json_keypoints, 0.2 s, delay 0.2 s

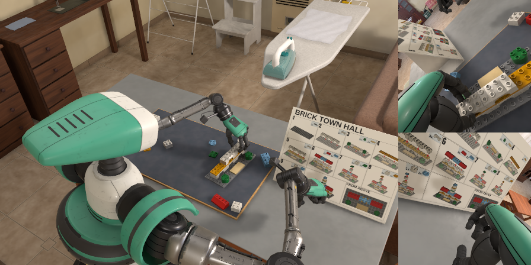R 557 -290 102, 0 0 -100, 98 -21 0, 19, tips 17 23 106, 17 70 108, 6 43 74, -10 40 66, -21 39 60. L 616 106 66, 3 -1 -100, -15 99 -1, 26, tips 15 -26 124, 24 -66 125, 6 -67 125, -10 -43 56, -22 -42 51. Base. Camera -217 -744 1148, 46 61 -64, 75 -65 -8
{"right": {"points": [556.5, -289.9, 221.7, 538.2, -285.5, 101.6, 575.9, -293.7, 101.8], "thumb": [17.1, 23.3, 106.3], "index": [16.8, 70.2, 108.1], "middle": [6.3, 43.5, 74.1], "ring": [-9.5, 40.4, 66.5], "little": [-21.4, 39.2, 60.0]}, "left": {"points": [612.1, 106.8, 185.6, 612.4, 128.5, 65.3, 619.4, 83.0, 66.0], "thumb": [15.5, -25.5, 124.1], "index": [23.8, -66.4, 125.5], "middle": [5.9, -66.7, 124.8], "ring": [-9.9, -43.0, 55.5], "little": [-21.7, -41.5, 51.0]}, "base": [0.0, 0.0, 0.000]}

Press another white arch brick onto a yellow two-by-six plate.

{"right": {"points": [557.5, -289.7, 221.7, 539.1, -285.3, 101.7, 577.0, -293.7, 101.8], "thumb": [17.6, 22.8, 106.7], "index": [16.9, 70.9, 108.1], "middle": [6.2, 43.4, 74.8], "ring": [-9.5, 40.4, 66.6], "little": [-21.3, 39.2, 60.0]}, "left": {"points": [611.5, 108.2, 183.9, 611.7, 132.5, 63.6, 619.6, 81.3, 64.4], "thumb": [15.5, -22.1, 124.1], "index": [23.9, -69.7, 125.6], "middle": [5.9, -69.9, 124.9], "ring": [-10.3, -42.4, 55.6], "little": [-21.3, -41.5, 50.9]}, "base": [0.1, 0.0, 0.000]}
